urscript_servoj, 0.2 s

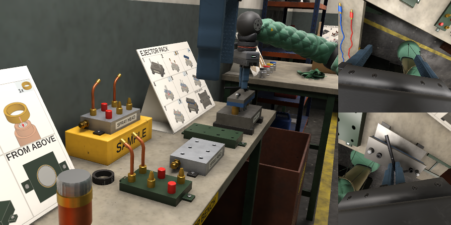R joints 123 80 -102 127 -71 102 19, 533 -426 150, -1 3 -100, 50 -87 -3, 6. L joints 148 73 -109 115 -59 116 -133, 515 452 352, 0 0 -100, 0 -100 0, 110. Torso joints 506. Camera 465 835 403, 25 -93 -28, -96 -27 4
servoj([2.1545, 1.4036, -1.7853, 2.2210, -1.2446, 1.7801, 0.3244]) # right
rq_move(241) # right
servoj([2.5791, 1.2793, -1.9000, 2.0119, -1.0215, 2.0177, -2.3300]) # left
rq_move(0) # left
set_torso([0.506])

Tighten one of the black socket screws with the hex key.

servoj([2.1449, 1.4289, -1.7638, 2.1660, -1.1282, 1.7510, 0.2794]) # right
rq_move(255) # right
